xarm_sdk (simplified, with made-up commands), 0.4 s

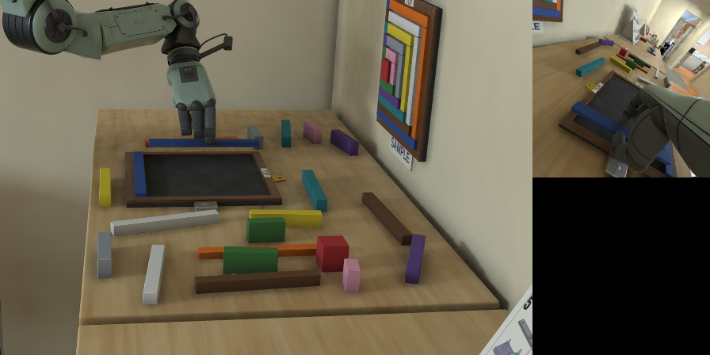R 210 422 33, 10 10 -99, 74 -68 0, 6, tips 23 37 129, 25 69 131, 8 54 76, -14 51 67. Base. Camera 1295 -821 542, -57 75 -33, 79 61 5
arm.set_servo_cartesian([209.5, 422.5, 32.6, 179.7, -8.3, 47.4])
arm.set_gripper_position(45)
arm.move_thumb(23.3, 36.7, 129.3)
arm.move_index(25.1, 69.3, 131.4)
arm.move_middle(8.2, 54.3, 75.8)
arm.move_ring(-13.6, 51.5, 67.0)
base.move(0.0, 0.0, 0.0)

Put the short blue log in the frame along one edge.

arm.set_servo_cartesian([207.4, 421.4, 30.5, 180.1, -7.7, 46.3])
arm.set_gripper_position(0)
arm.move_thumb(24.5, 44.9, 126.0)
arm.move_index(26.2, 61.6, 127.3)
arm.move_middle(8.2, 53.5, 76.4)
arm.move_ring(-13.6, 51.5, 66.9)
